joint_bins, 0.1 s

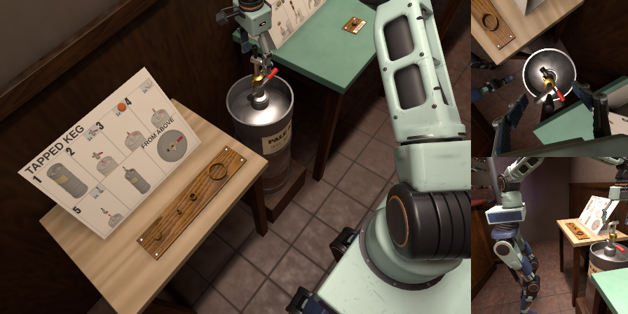R joints 49 62 48 64 -44 70 104, 605 -271 200, 0 1 -100, 95 -30 0, 105. Torso joints 413. Base. Camera 103 259 894, 41 -30 -86, -74 -66 -12

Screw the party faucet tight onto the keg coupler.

131 129 133 131 123 128 90 194 128 128 128 128
